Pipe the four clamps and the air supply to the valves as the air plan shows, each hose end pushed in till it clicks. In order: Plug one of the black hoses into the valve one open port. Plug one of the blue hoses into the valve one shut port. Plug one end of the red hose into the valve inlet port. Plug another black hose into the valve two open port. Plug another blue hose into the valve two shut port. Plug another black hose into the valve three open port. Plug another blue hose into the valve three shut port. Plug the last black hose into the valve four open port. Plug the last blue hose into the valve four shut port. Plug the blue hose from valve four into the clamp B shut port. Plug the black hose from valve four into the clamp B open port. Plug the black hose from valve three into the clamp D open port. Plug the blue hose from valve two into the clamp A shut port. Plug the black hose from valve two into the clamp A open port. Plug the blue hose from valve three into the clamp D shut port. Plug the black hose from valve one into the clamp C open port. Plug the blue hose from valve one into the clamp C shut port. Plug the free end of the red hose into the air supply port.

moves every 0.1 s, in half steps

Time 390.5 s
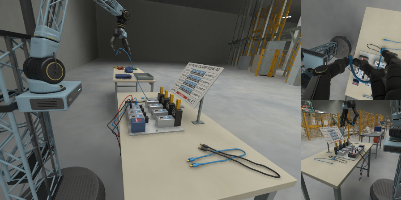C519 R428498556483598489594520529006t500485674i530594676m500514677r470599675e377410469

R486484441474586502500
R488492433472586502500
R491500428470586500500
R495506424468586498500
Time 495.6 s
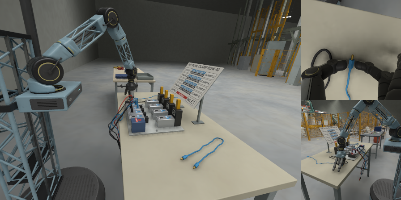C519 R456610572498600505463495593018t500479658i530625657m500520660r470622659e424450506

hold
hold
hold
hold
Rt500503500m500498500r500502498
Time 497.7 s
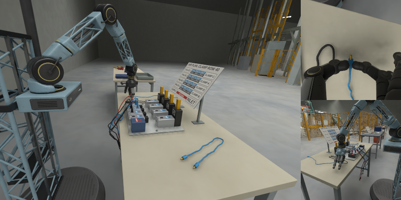C519 R456603573499600505461495592006t500484657i530617663m500513659r470615665e423446503

R524416506499502492500i500498502m500493497r500504497
R531406510501502490500t500505498i500498502m500492497
R535398512503504490500i500497502m500491496
R539396512501504490500t500506497m500490495
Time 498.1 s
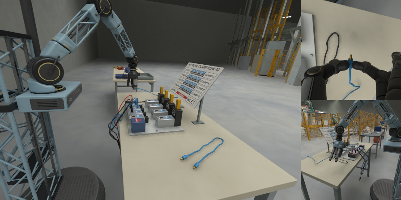C519 R463584575506600507463496593006t500484658i530615665m500513660r470618663e416436497

R539396512501504488500t500507496i500498501m500489494r500499500
R539396512501504488500
R541396511501504488500t500508496i500499501m500488493r500499501
R541398511503504488500t500509496i500498501m500487493r500495504e467474482
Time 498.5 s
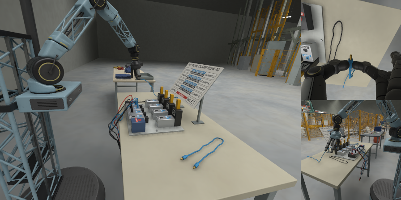C519 R473558577515599508465498594005t500484658i530613666m500513660r470617663e410429491

R539400512503506488500
R541404513503504488500t500509495i500498502m500485492r500499501
R547412513503504488500t500510494i500499501m500484490r500499500
R549422513501504488500i500498502r500500499
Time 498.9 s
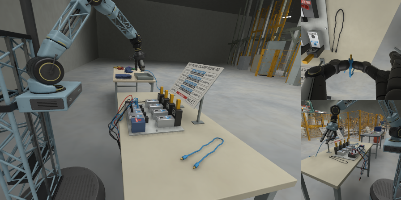C519 R481540580523597510468498595005t500485658i530611668m500513661r470614666e405425487

R549424515501504486500
R551428517503504486500t500511493i500498501m500482489r500496503
R553430515503504488500
R553430515503504488500t500512493i500498501m500481488r500495504
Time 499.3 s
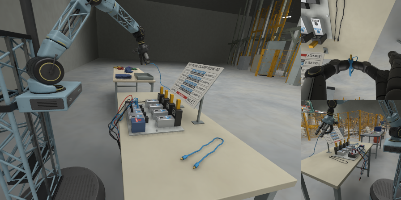C519 R492524583532594510471499596005t500485658i530608669m500513660r470610668e404425487

R551430515505504488500
R551430515505504488500t500513492i500498501m500480487r500499500
R553430513503504488500
R553430515503504486500i500498501m500478486r500499500
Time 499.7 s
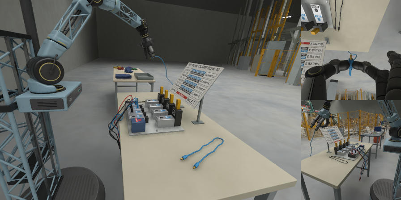C519 R505507587541591512474499597005t500485658i530606670m500513660r470607670e406426488

R551432515505504486500t500514491i500498501m500478485r500497502
R547436513505504488500
R545440511503502488500i500498502m500476484r500497502
R541448509503502486500t500515490i500498502r500497501
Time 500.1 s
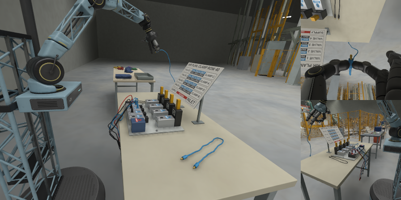C519 R515493589549586513476498597005t500485658i530604672m500513660r470604672e408428490

R535452510503500486500i500497501m500475483
R533454508503500486500
R530456506503500486500t500516489i500498501m500474482r500499501
R531458508503500486500
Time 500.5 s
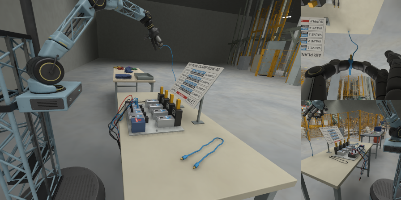C519 R522485591556582515476499597005t500485658i530601673m500513660r470602673e409430492

R531458508503500486500t500517488i500498501m500473480r500497501
R532460506503500488500
R532458506503500488500t500518488i500498501m500472479r500498501
R530458506503500486500
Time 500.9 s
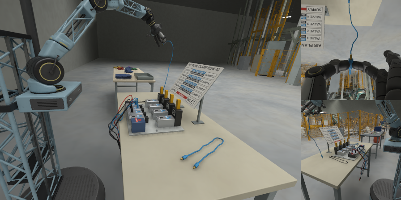C519 R530475593564575516476499597005t500485658i530599674m500513660r470599674e410431494

R528460506501500486500t500519487i500498501m500471478r500498501
R526462506501500488500
R522470505501500492500i500497501m500470477r500497501
R516480503502500494500
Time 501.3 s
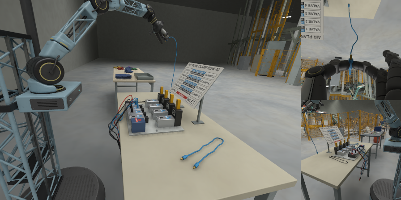C519 R534468594568571517476500597005t500485658i530597675m500513660r470597675e412434496

R508488501502500494500
hold
R500498498
Rt500520486i500499501m500469476r500499501
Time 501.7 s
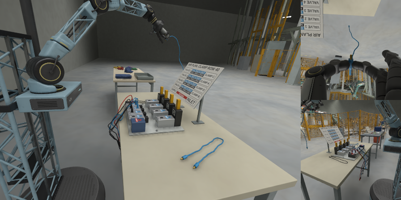C519 R535467594570569517476500597005t500485658i530596675m500513660r470596675e412434496

hold
hold
hold
hold
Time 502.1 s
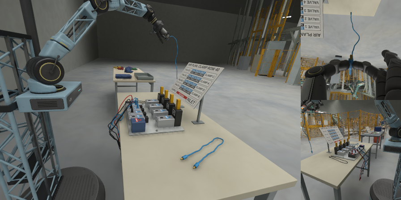C519 R535467594570569517476500597005t500485658i530595676m500513660r470595676e412434496

hold
hold
R492508497
R482522495500500502500
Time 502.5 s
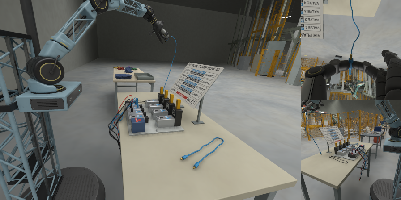C519 R534468594570569517476500597005t500485658i530595676m500513660r470595676e411433495

R467538492498500506500
R457554489499500508500
R443574486499500510500
R429588485497500510500
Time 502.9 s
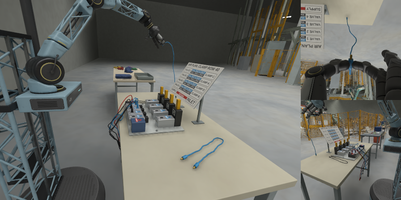C519 R524482591566574517476499597005t500485658i530595676m500513660r470595676e406428492

R421598483497500512500
R419602481497500514500
R420602477495502514500
R420602479495500514500
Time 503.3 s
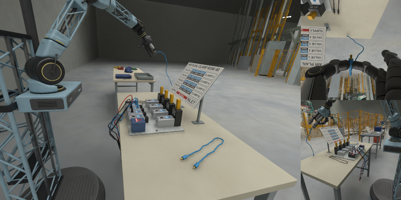C519 R509501588560579515477500597004t500485658i530595676m500513660r470595676e398423488

R419604481497500516500e476492498
R421602481497500516500
R419600481497500514500
R417602481497500514500
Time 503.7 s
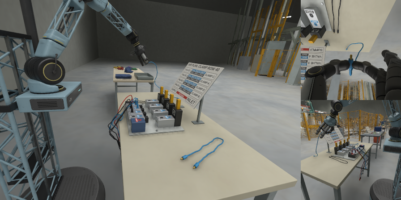C519 R489527584551585513476499597004t500485658i530595676m500513660r470595676e393422488

R416600479495500514500
R414598477495500514500
R414598477497500514500
R412596478497500514500
